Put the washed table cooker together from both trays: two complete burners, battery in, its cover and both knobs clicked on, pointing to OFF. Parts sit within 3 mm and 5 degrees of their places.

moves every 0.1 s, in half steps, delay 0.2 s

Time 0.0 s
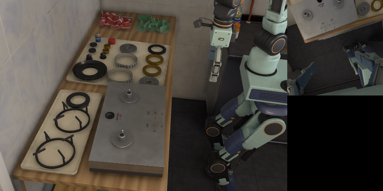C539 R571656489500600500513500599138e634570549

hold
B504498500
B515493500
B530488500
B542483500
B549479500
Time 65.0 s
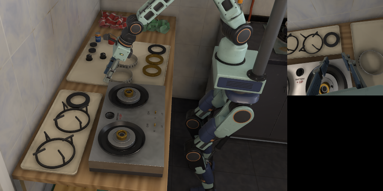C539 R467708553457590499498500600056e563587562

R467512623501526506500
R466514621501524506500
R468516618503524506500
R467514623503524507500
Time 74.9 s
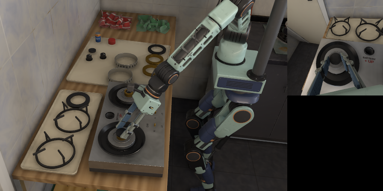C539 R492713463447582479463500593048e588600515

R500488500
R500472500
R499462506
R495466515
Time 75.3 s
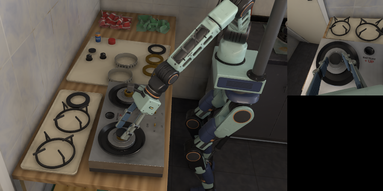C539 R492711463447582479463500593055e589599516

R488476535
R483484558500502500500
R475486580500504498500
R470492599500506498500
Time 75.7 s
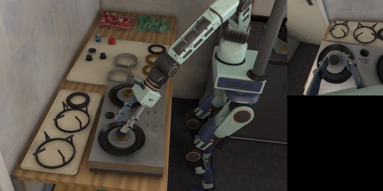C539 R491705468447582479463500593055e588594522

R465496615502508498500
R466500619502510498500
R464504619502510498500
R464506619502510498500
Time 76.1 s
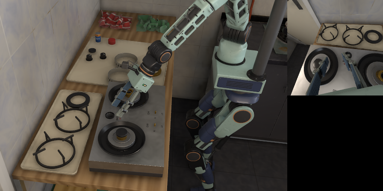C539 R484703491447583482468500595055e581587534

R462506621502512498500
R466508617502512498500
R466510617502514498500
R462510621501514496500
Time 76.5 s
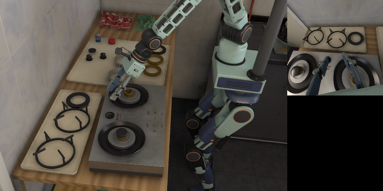C539 R476704517447584487476500597055e574585547

R464512619499514496503
R466512617500514498500
R466512617502514498500
R464514619501514496500
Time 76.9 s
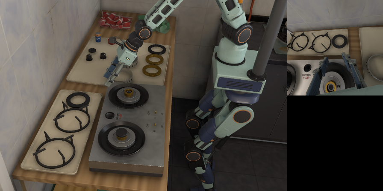C539 R469707543448585492486500599058e566585561

R464516617501514496500
R464516619502516498500
R466516617500516498500
R466516619500514498500
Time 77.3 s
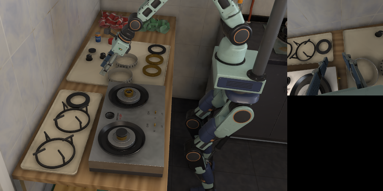C539 R461710569450586498497500600058e559589573

R464518619500514498500
R466518617502514498500
R464520617502512498500
R465520615500512498500
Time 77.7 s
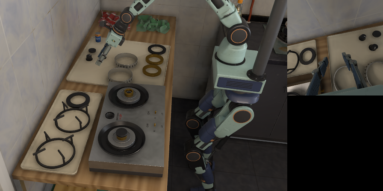C539 R453714596452587504508500600058e552595586

R466522619500512498500
R466522617500510500500
R465524615500510500500
R465528615500510500500
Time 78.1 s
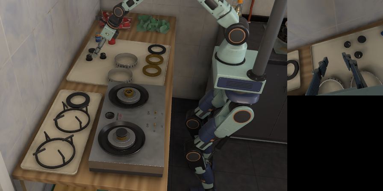C539 R446719621454589507517500599058e546606599

R468530606502508500500
R470530599502506500500
R475528582500504500500
R480528563
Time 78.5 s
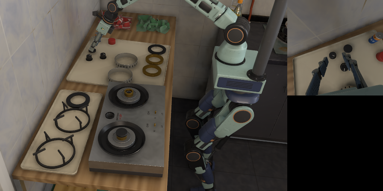C539 R438725646456589510523500597058e540622611

R484526544
R491522526
R496516513
hold
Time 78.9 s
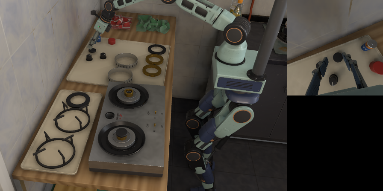C539 R435731658457589510524501597058e538634617

hold
hold
hold
R500518500
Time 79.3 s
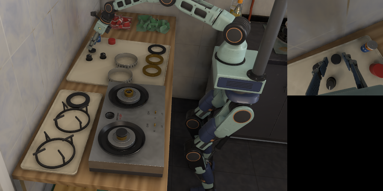C539 R434733659456589511524500597058e538635617

R498532500
R498534500
R498524500500500500481
R500512500
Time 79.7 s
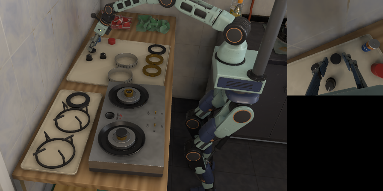C539 R434737659456589511524500597058e538639617

hold
hold
hold
hold
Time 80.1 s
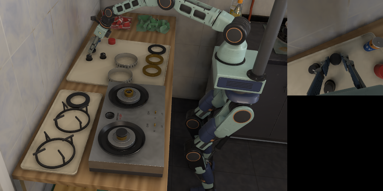C539 R434739659456589511524500597044e537640617

R500496500500500500494
R500478500
R500458500
R502448498
R503448495
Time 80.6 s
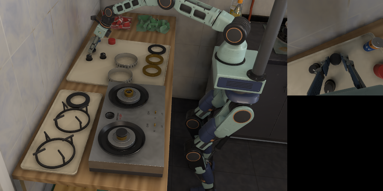C539 R434737659456589511524500597044e538637617

R510454480
R519458462
R529458437500498500500
R539458417
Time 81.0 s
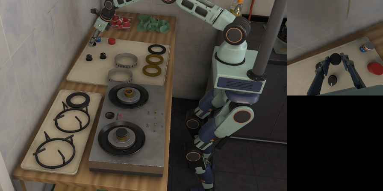C539 R436726656456589511524500597044e540626614

R548462401500496500500
R551466394500494498500
R552468390500494498500
R554470390500494498500
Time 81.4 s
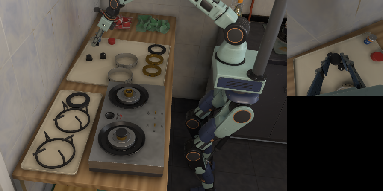C539 R445717637455589510522500598044e548606603

R554474388500494498500
R552476390500494498500
R553478386498494498500
R554480390500494498500
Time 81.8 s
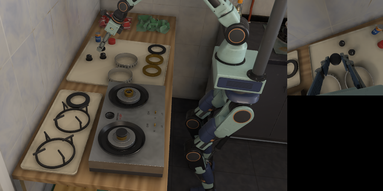C539 R456711613455589508517500598044e556592589

R552482390500492498500
R554482388500492498500
R554484390500494498500
R554486388500494498500
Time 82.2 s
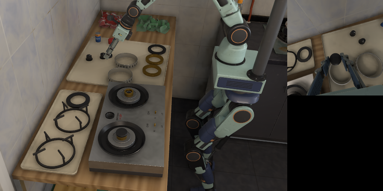C539 R468706588454589506512500599044e566583575

R553488386500494498500
R553490386500494498500
R555494385498494498500e548490434
R552496390e547494438
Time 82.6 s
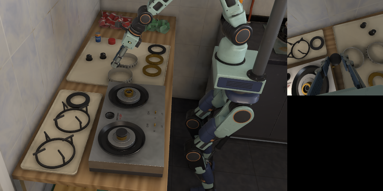C539 R480703564455589504508500600044e577579562

R549500395500496500500
R543506408
R535512426
R528516444500498500500
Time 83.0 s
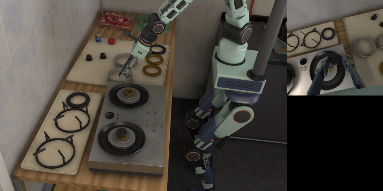C539 R491702541455589502505500600044e586579548

R517520464
R508520480
R505512493498498498500
hold
